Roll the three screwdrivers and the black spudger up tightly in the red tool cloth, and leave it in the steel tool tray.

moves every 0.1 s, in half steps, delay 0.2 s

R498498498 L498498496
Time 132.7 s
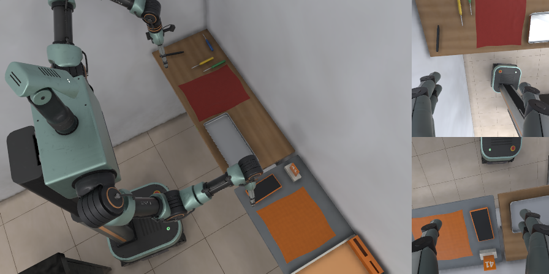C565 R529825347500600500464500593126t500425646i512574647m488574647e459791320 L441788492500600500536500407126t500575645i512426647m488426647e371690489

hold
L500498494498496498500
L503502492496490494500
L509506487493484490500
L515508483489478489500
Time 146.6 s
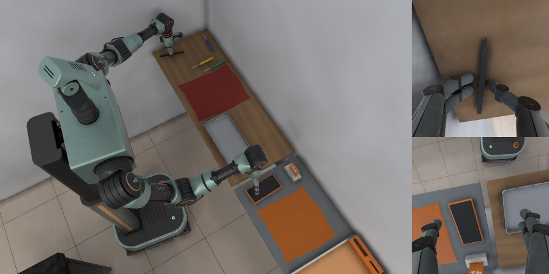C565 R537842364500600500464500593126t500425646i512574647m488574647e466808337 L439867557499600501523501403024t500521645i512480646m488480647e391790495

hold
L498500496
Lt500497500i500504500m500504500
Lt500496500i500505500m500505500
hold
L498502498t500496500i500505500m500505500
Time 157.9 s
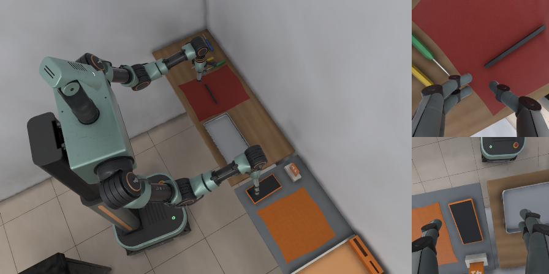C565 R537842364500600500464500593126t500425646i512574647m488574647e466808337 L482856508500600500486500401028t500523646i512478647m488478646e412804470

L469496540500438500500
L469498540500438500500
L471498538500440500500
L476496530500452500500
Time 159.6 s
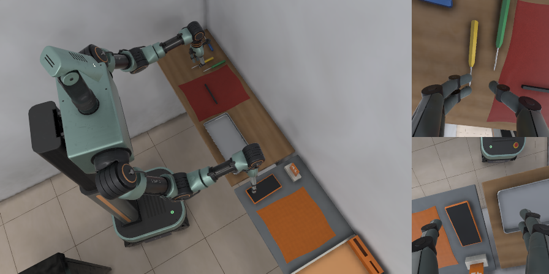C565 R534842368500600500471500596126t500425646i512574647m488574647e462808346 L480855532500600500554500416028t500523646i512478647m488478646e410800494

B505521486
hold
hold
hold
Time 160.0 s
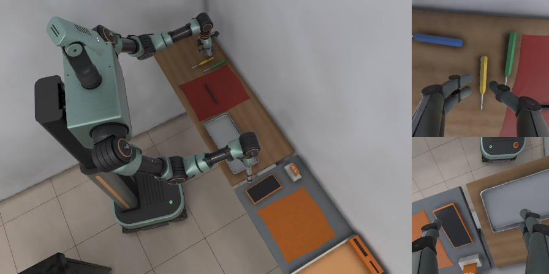C565 R532841377500600499477501597126t500425646i512574647m488574647e458808357 L489857544500600499548499412028t500523646i512478647m488478646e417800509

hold
hold
hold
hold
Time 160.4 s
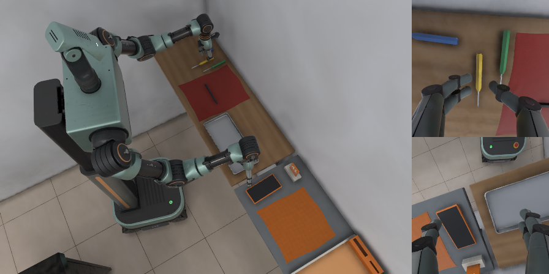C565 R532842374500600500477500597126t500425646i512574647m488574647e458808357 L489855541500600500548500412028t500523646i512478647m488478646e417800509

hold
hold
hold
L498508498
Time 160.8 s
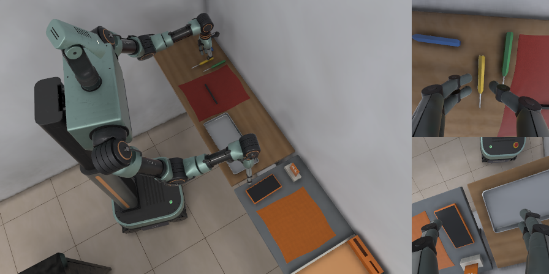C565 R532841375500600500477500597126t500425646i512574647m488574647e458808358 L489856542500600499548500412028t500523646i512478647m488478646e417800509

L496522496500498500500
L496534494
L496538494502498500500
L498534494
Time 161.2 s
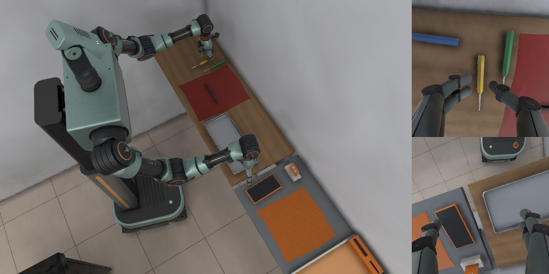C565 R532842375500600500477500597126t500425646i512574647m488574647e458808358 L489858542500600500548500413028t500523646i512478647m488478646e417801508

L498526496
L498512498
hold
hold
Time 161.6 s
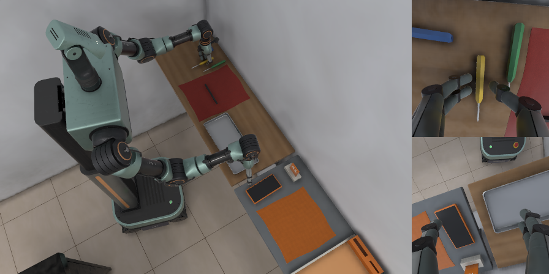C565 R532841375500600500477500597126t500425646i512574647m488574647e458808358 L489866541500600500549500413028t500523646i512478647m488478646e417802506

Lt500494500i500506500m500505500
hold
Lt500494500i500506500
Lt500494500i500506500m500505500
Lt500494500i500506500m500505500
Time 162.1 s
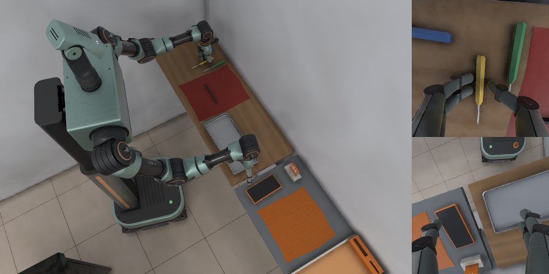C565 R532841375500600500477500597126t500425646i512574647m488574647e458808358 L489866541500600500549500413021t500519646i512482647m488481646e417802506

Lt500494500i500506500m500505500
Lt500499499i500501499m500505500
Lt500495498i500504498m500502499
Lt500491496i500508497m500505498
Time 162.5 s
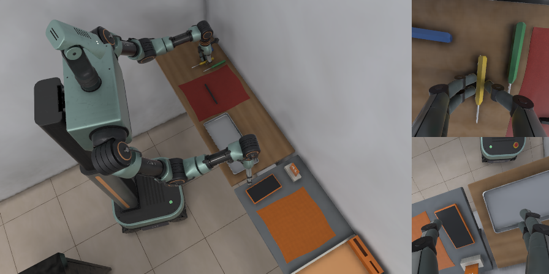C565 R532841375500600500477500597126t500425646i512574647m488574647e458808358 L489866541500600500549500413012t500514647i512486648m488485647e417802506

Lt500487494i500510496m500507496
hold
Lt500488495m500508497
hold
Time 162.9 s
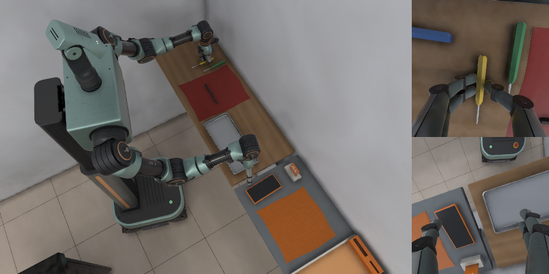C565 R532842375500600500477500597126t500425646i512574647m488574647e458808358 L489866541500600500549500413010t500514646i512487647m488486646e417802506

hold
L498486498
L498472498
L500454494
L503446484500506500500
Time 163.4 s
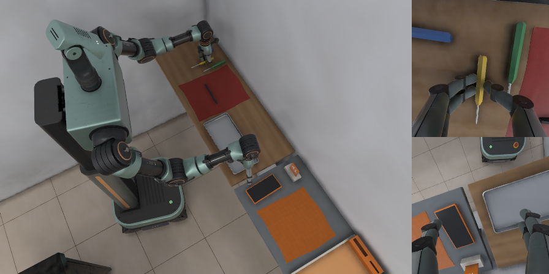C565 R532841375500600500477500597126t500425646i512574647m488574647e458808358 L489866541500600500549500413010t500513645i512487647m488486646e417802506

L507458465500526500500
L510478447500548500500
L515490435500558500500
L517496429500560500500
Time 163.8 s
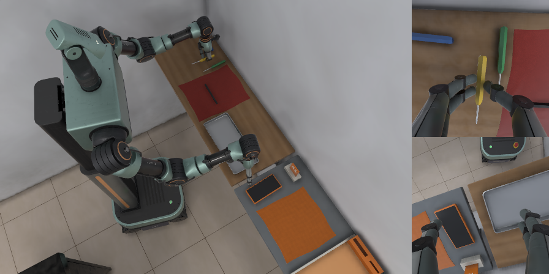C565 R532841375500600500477500597126t500425646i512574647m488574647e458808358 L490857538500600500542500409010t500513645i512487647m488486646e416802506

L517498429500560500500
L517498431498560500500
L517498429498560500500
L517500429500560500500
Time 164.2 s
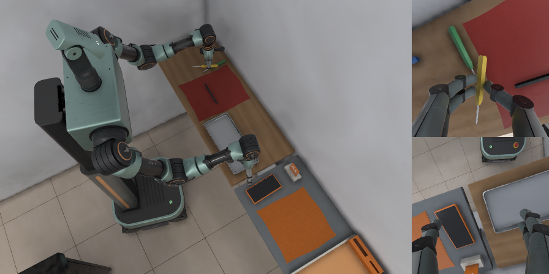C565 R532842375500600500477500597126t500425646i512574647m488574647e458808358 L493856524500600501500501400010t500513645i512487647m488486646e418806498

L517500427500562500500
L517498427500560500500
L517498429500560500500
L517500431500560500500
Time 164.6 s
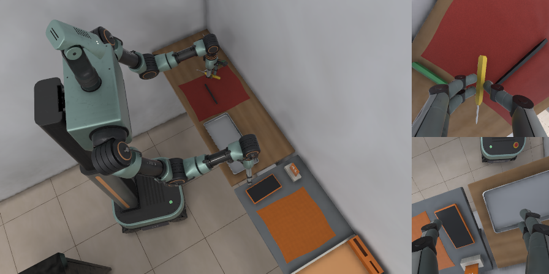C565 R532841375500600500477500597126t500425646i512574647m488574647e458808358 L497856509500600500456500410010t500513645i512487647m488486646e421809487

L515504433500560500500
L513510439500556500500
L509522455500540498500
L506532471500522498500
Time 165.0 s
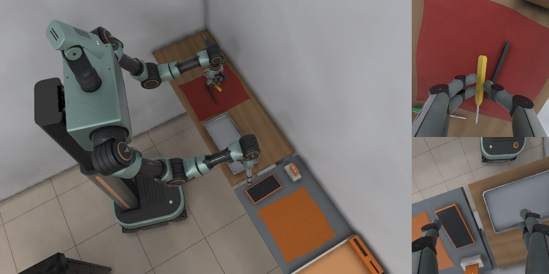C565 R532842375500600500477500597126t500425646i512574647m488574647e458808358 L501857494500600500422500438010t500513645i512487647m488486646e425811475

L501532486500508500500
L500526494
L500512498
L498504500
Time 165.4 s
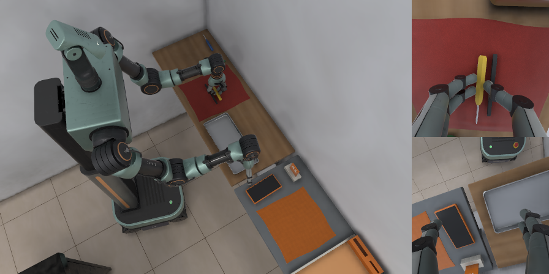C565 R532842375500600500477500597126t500425646i512574647m488574647e458808358 L503863487500600500411500455010t500513645i512487647m488486646e425811469

L498498500
hold
hold
hold
L498496500t500494498i500505498m500504498
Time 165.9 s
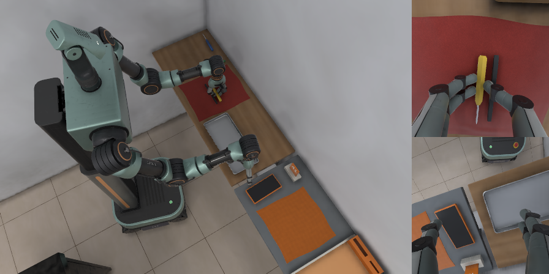C565 R532842375500600500477500597126t500425646i512574647m488574647e458808358 L503865487500600500411500455010t500513645i512487647m488486646e425811469

L498492500t500501500i500501500m500501500
L498492500t500501500i500499500m500498500
L498490500t500502500i500497500m500497500
L498482500t500502500i500497500m500497500
L498474500500502500500t500499500i500500499m500501500
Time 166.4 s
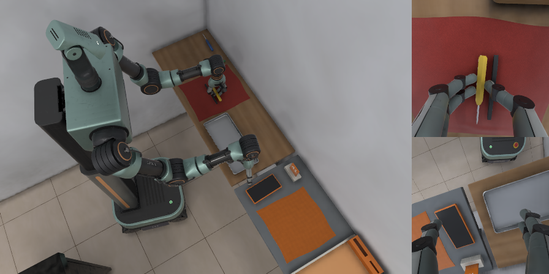C565 R532842375500600500477500597126t500425646i512574647m488574647e458808358 L503864487500600500411500455013t500515646i512486647m488485646e425811469

L499466510500510500500t500507500i500493500m500494500
L500464524500522500500i500494500m500495500
L501472544500538500500
L500488560500552500500
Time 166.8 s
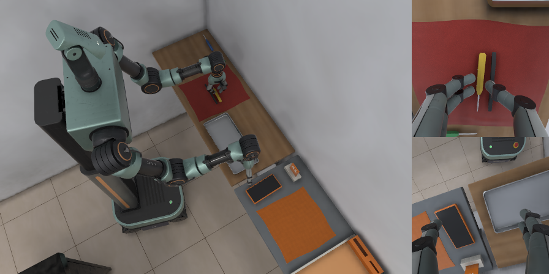C565 R532842375500600500477500597126t500425646i512574647m488574647e458808358 L503858488500600500409500459020t500518646i512482647m488482646e426811470

L501496568500558500500
L501498568500560500500
L503496566500560500500
L503496566502560500500
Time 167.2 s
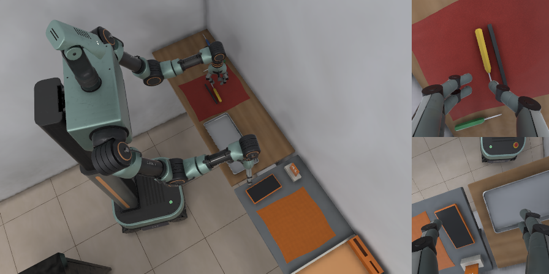C565 R532842375500600500477500597126t500425646i512574647m488574647e458808358 L504856501500600500400500496027t500523646i512478647m488478646e427809479

L501496566502560498500
L501498564500560500500
L503496566500560500500
L503496568500560500500
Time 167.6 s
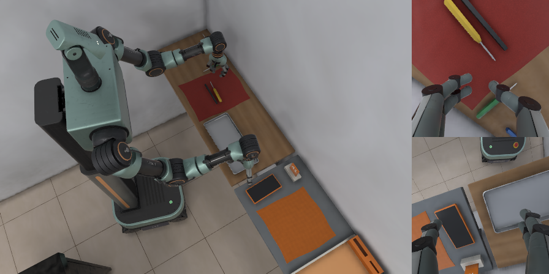C565 R532842375500600500477500597126t500425646i512574647m488574647e458808358 L505856515500600500408500540027t500523646i512478647m488478646e429805489

L501496568500560498500
L501496562502558498500
L499498546502544500500
L498498530502530500500
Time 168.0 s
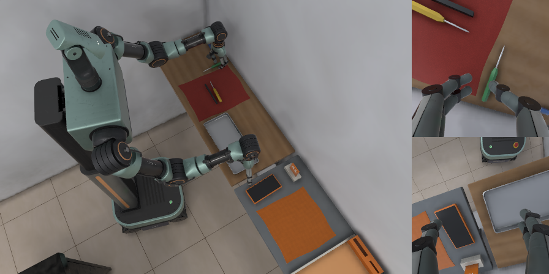C565 R532842375500600500477500597126t500425646i512574647m488574647e458808358 L506856530500600499434501575027t500523646i512478647m488478646e432799498

L499496516
L498496504500504500500
hold
hold
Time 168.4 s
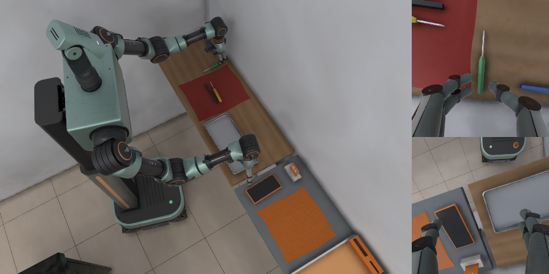C565 R532841375500600500477500597126t500425646i512574647m488574647e458808358 L506856536500600500449500586027t500523646i512478647m488478646e433795501

L498510500
L500522502502502500500
L500534504
L500540504
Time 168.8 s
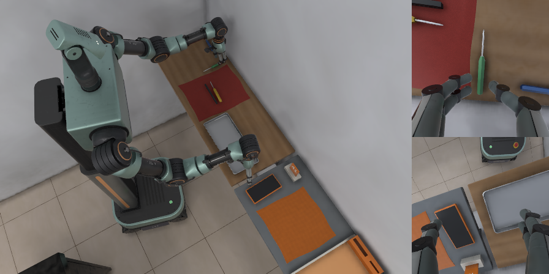C565 R532841375500600500477500597126t500425646i512574647m488574647e458808358 L506857536500600500449500586027t500523646i512478647m488478646e434795501

L498538502
L498526498
L498512498
hold
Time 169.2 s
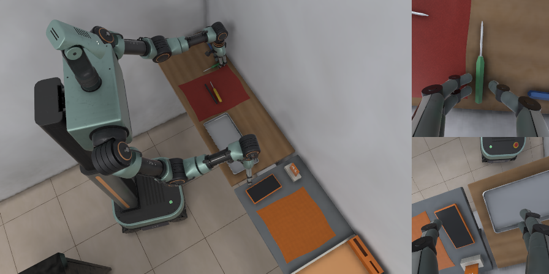C565 R532842375500600500477500597126t500425646i512574647m488574647e458808358 L506865537500600500450500587027t500523646i512478647m488478646e436793501

hold
Lt500495500i500505500m500504500
Lt500494500m500505500
Lt500494500i500506500
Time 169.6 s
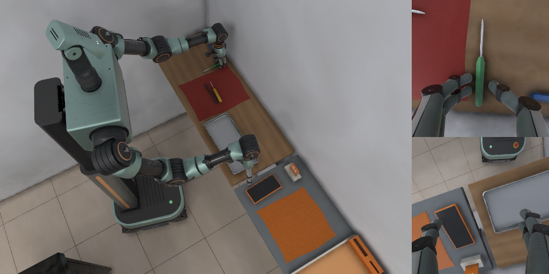C565 R532841375500600500477500597126t500425646i512574647m488574647e458808358 L506866537500600500450500587027t500523646i512478647m488478646e437793500

Lt500494500i500506500m500505500
Lt500494500i500506500m500505500
Lt500494500i500506500m500505500
Lt500499499i500501499m500505500
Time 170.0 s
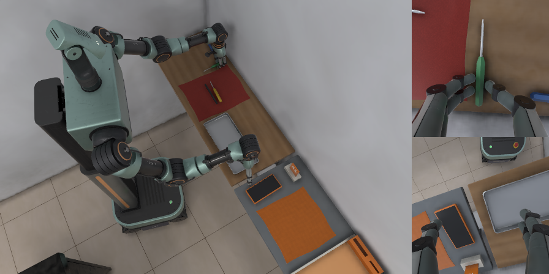C565 R532842375500600500477500597126t500425646i512574647m488574647e458808358 L506866537500600501450500587014t500515646i512485647m488484646e437793500

Lt500495498i500504498m500502499
Lt500491496i500507497m500505498
Lt500487495i500509497m500507497
hold
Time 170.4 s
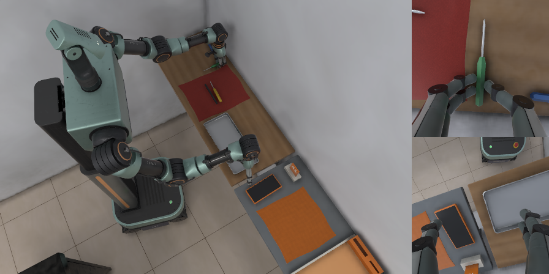C565 R532842375500600500477500597126t500425646i512574647m488574647e458808358 L506866537500600501450499587012t500514646i512486647m488486647e437793500

Li500509497m500508497
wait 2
L498486498
L498470498
L496454494
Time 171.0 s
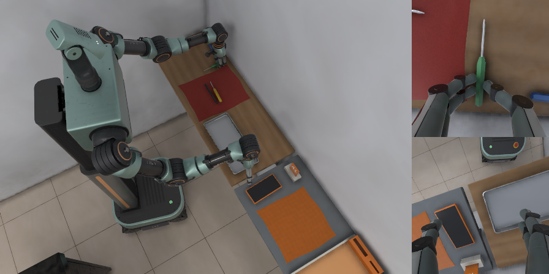C565 R532841375500600500477500597126t500425646i512574647m488574647e458808358 L506866537500600500450499587010t500513646i512486647m488486647e437793500

L493448486500496500500
L486460471500476500500
L479476455498454500500
L473490440498440500500
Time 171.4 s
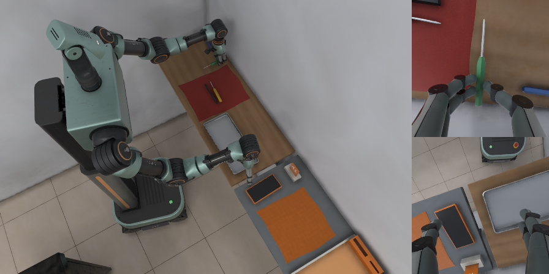C565 R532841375500600500477500597126t500425646i512574647m488574647e458808358 L506857535500600501448499585010t500513646i512486647m488486647e434795501

L471496432500436500500
L469500428500434500500
L469500430498436500500
L469500430498434500500
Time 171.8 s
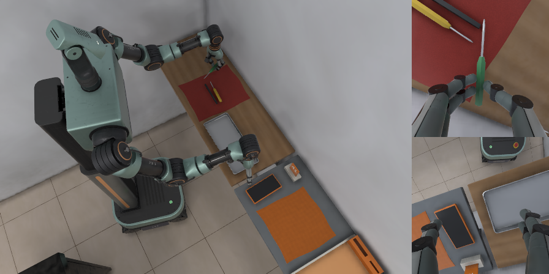C565 R532842375500600500477500597126t500425646i512574647m488574647e458808358 L500856523500600501417500555010t500513646i512486647m488486647e426803496

L469500432500434500500
L471500432500436500500
L471500430498436500500
L471498430498436500500
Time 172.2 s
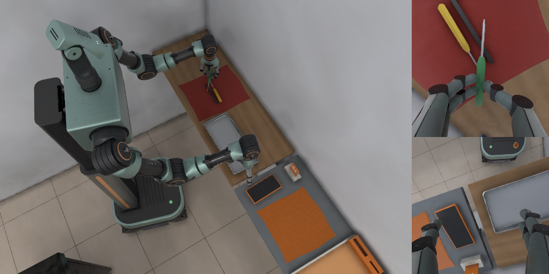C565 R532841375500600500477500597126t500425646i512574647m488574647e458808358 L494856508500600501401500510010t500513646i512486647m488486647e419810489

L471500434498438500500
L476500448500452500500
L483498465500466500500
L491498483498482500500
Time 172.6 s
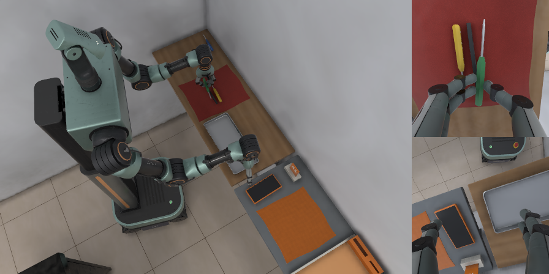C565 R532842375500600500477500597126t500425646i512574647m488574647e458808358 L488857494501600500406501466010t500513646i512486647m488486647e413815478

hold
hold
hold
L500506498
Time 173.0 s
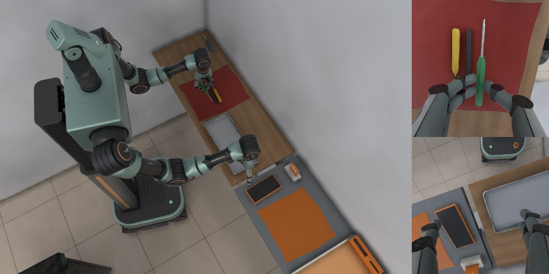C565 R532842375500600500477500597126t500425646i512574647m488574647e458808358 L487857491501600499411500455010t500513646i512486647m488486647e411816474

L500516498502500502500
L500526500
L500532500
L498528500
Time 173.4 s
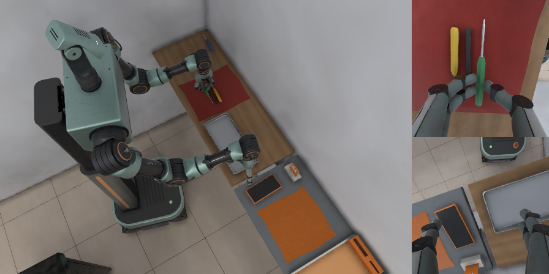C565 R532841375500600500477500597126t500425646i512574647m488574647e458808358 L487859491500600500411500455010t500513646i512486647m488486647e411816473

L498520500
L498510500
hold
hold
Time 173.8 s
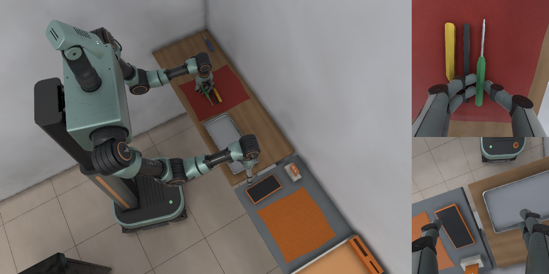C565 R532842375500600500477500597126t500425646i512574647m488574647e458808358 L487865491500600500411500455010t500513646i512486647m488486647e410817473

hold
L498496500t500495498i500505498m500504498
L498494500t500501500i500501500m500501500
L498492500t500502500i500498500m500499500
L498490500t500500499i500499500
L498488500t500501500i500498500m500498500
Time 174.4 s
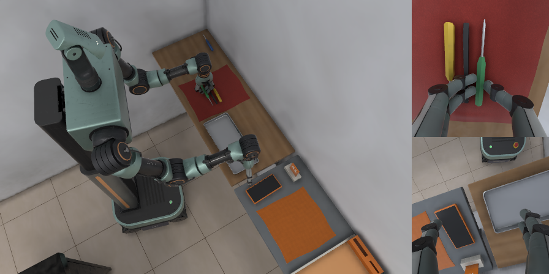C565 R532842375500600500477500597126t500425646i512574647m488574647e458808358 L487865491500600500411500455011t500514646i512486647m488486647e410817473

L500486498t500499500i500499500m500499500
L508486497t500510500i500492500m500491500
L514488495t500517500i500484500m500483500
L518492495t500524500i500477500m500476500
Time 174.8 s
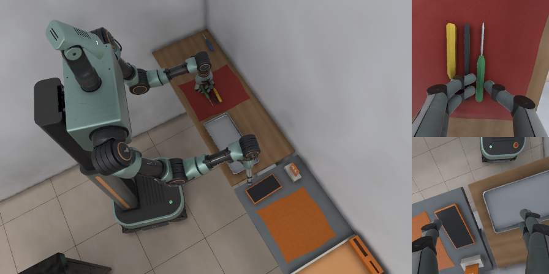C565 R532842375500600500477500597126t500425646i512574647m488574647e458808358 L487863491500600500411500455014t500515646i512484647m488484647e411817473

L518494495t500526500i500473500m500473500
L518496495t500520499i500479499
L518498495
L518500495
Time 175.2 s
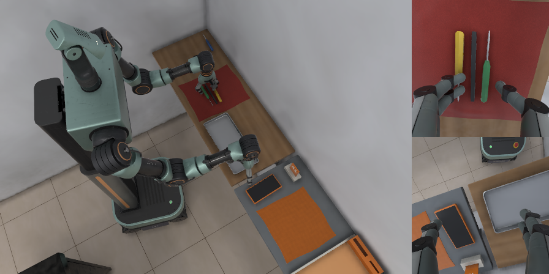C565 R532842375500600500477500597126t500425646i512574647m488574647e458808358 L491861490500600500411500455059t500538646i512463647m488462647e414815472

L516502497t500502500i500498500
L512504497
L502506498
L498512500
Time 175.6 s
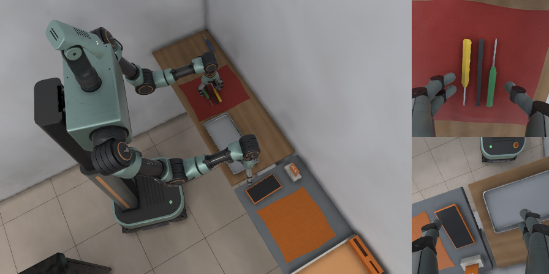C565 R532842375500600500477500597126t500425646i512574647m488574647e458808358 L495861489500600500411500455082t500550645i512450646m488451647e418814471

L496516500
L498516500
L498512500
hold
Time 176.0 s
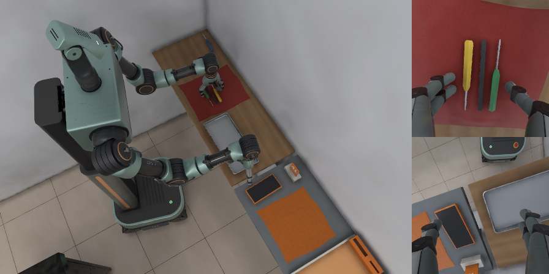C565 R532842375500600500477500597126t500425646i512574647m488574647e458808358 L496864489500600500411500455083t500551645i512450647m488451647e419814471

L498500498
Lt500495500i500504500m500503500
Lt500487500i500512500m500511500
L498498500i500512500m500511500
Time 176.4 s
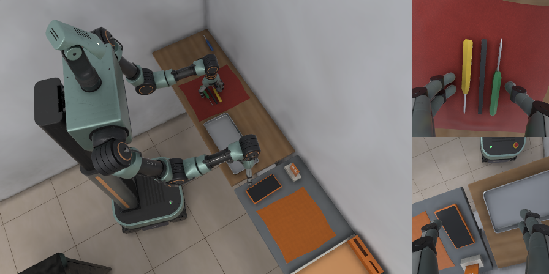C565 R532842375500600500477500597126t500425646i512574647m488574647e458808358 L496866489500600500411500455083t500551645i512450647m488451647e418814471

Li500512500m500511500
Lt500492500i500512500m500512500
Lt500499500i500501500m500501500
Lt500494499i500503499m500504499
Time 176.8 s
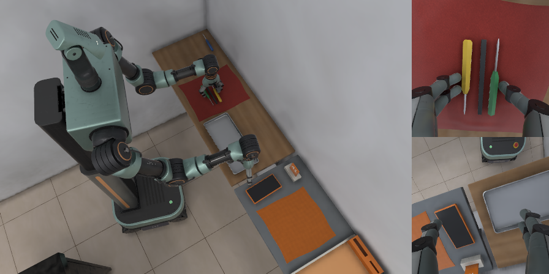C565 R532842375500600500477500597126t500425646i512574647m488574647e458808358 L496866489500600500411500455060t500539645i512462647m488461647e418814471

Lt500495500i500504500m500505500
Lm500505500
Lt500499500i500501500m500501500
Lt500494499i500504499m500504499
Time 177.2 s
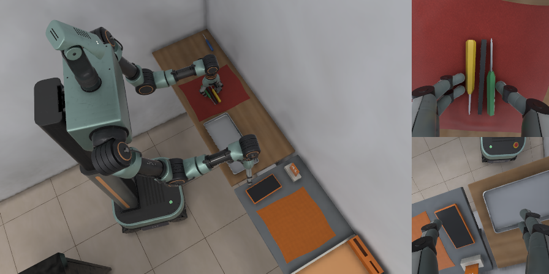C565 R532842375500600500477500597126t500425646i512574647m488574647e458808358 L496866489500600500411500455049t500533645i512467646m488467647e418814471

Lt500498500i500502500m500502500
Lt500495499i500505499m500505499
Lt500502501i500500501m500500501
Lm500499500
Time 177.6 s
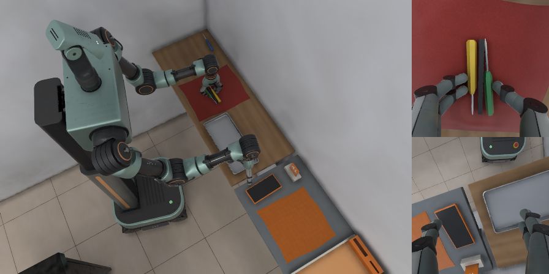C565 R532842375500600500477500597126t500425646i512574647m488574647e458808358 L496866489500600500411500455040t500528645i512471646m488471646e418814471

hold
Lt500501500
Lt500504500i500496500m500496500
Lt500506500i500494500m500494500
